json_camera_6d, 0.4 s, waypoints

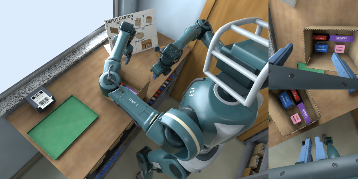R 116 -72 951, -21 41 89, 75 -52 42, 12. L -78 -194 1030, -21 43 88, 64 74 -21, 100. Base. Camera 1038, 9 -56 -82
{"right": {"position": [0.116, -0.072, 0.951], "rotation": [-0.632, -0.749, 0.199, 0.746, -0.517, 0.420], "gripper": 0.012}, "left": {"position": [-0.078, -0.194, 1.030], "rotation": [0.740, -0.517, 0.430, 0.639, 0.739, -0.211], "gripper": 0.100}, "base": [0.000, 0.000, 0.000]}

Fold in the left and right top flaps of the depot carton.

{"right": {"position": [0.116, -0.072, 0.951], "rotation": [-0.631, -0.750, 0.198, 0.746, -0.516, 0.422], "gripper": 0.012}, "left": {"position": [-0.079, -0.193, 1.029], "rotation": [0.740, -0.517, 0.431, 0.640, 0.739, -0.211], "gripper": 0.100}, "base": [0.023, -0.044, 0.167]}
